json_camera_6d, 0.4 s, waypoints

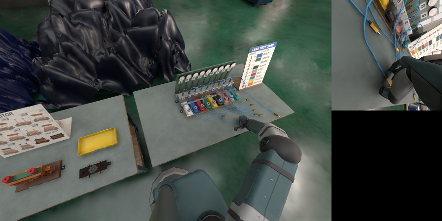R 625 118 911, 39 57 73, 15 -82 56, 2, tips 18 34 105, 20 58 104, 6 43 69. Base. Head 70 60. Camera 1643, 0 -50 -86
{"arm": {"position": [0.625, 0.118, 0.911], "rotation": [-0.909, 0.108, 0.402, 0.149, -0.818, 0.556], "gripper": 0.002, "thumb": [0.018, 0.034, 0.105], "index": [0.020, 0.058, 0.104], "middle": [0.006, 0.043, 0.069]}, "base": [0.000, 0.000, 0.000], "head": [1.227, 1.046]}

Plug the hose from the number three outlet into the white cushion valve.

{"arm": {"position": [0.628, 0.117, 0.900], "rotation": [-0.912, 0.118, 0.394, 0.144, -0.806, 0.575], "gripper": 0.000, "thumb": [0.020, 0.052, 0.095], "index": [0.021, 0.043, 0.098], "middle": [0.006, 0.043, 0.064]}, "base": [0.000, 0.000, 0.000], "head": [1.226, 1.046]}
